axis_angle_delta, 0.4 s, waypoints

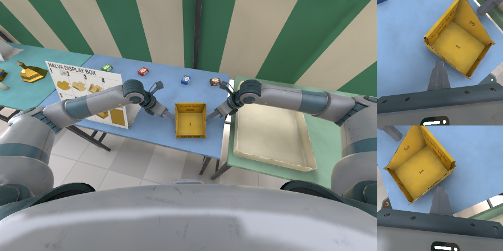R 519 -131 73, 22 39 -90, 69 -71 -14, 0. L 521 96 74, 21 -39 -90, -71 -69 14, 0. Base. Head -1 59. Camera 122 -1 645, 51 0 -86, -1 -100 0

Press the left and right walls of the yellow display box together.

right position: 0.0 2.0 -1.6; rotation: -0.10 -0.95 -0.29 0.2; gripper: 0.0
left position: 0.0 -2.0 -1.6; gripper: 0.0
base: 0.0 0.0 0.0
